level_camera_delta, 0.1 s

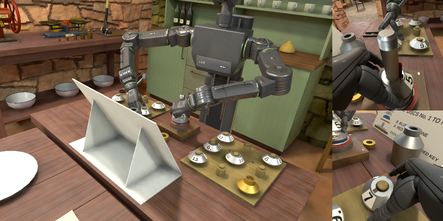R -72 552 1088, 53 85 -7, -13 0 -99, 59, tips 12 -9 104, 13 88 104, 6 37 62, -8 34 55, -18 33 50. L 100 498 970, 13 85 52, 97 0 -23, 45, tips 13 0 105, 13 -78 106, 5 -38 53, -8 -35 47, -18 -35 43. Base. Camera 1346, 3 45 89, 100 -8 0

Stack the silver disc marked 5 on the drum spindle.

R500500500500500500499t500500500i500500500m500500500r500500500l500500499 L500504500500500500485t501490501i501510501m500500500r500500500l500501501 B500500500
